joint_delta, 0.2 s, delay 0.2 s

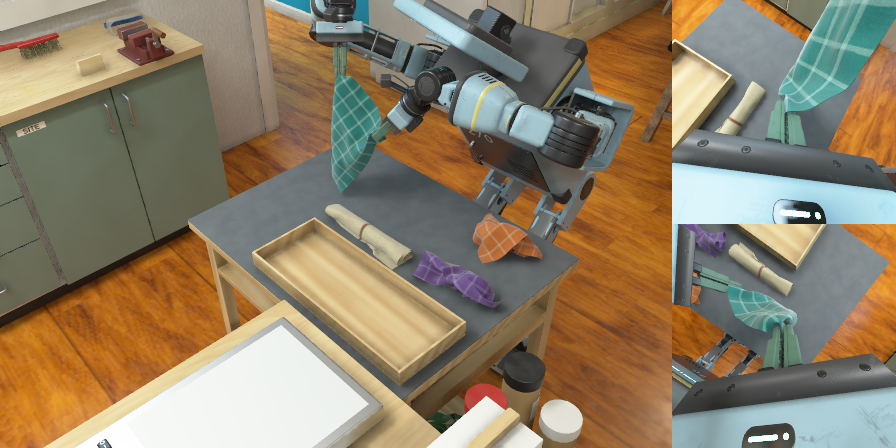R joints 154 47 -70 97 113 -105 14, 471 -216 1182, 29 27 -92, 73 -69 3, 3. L joints 150 23 -88 105 -76 56 18, 480 -70 1072, 26 -61 -75, -93 -37 -2, 2. Torso joints 308. Base. Camera 1425 945 1890, -48 -62 -62, -76 65 -6

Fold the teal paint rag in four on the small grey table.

R470526518504533480403502 L501474523452572573420502 B500500500
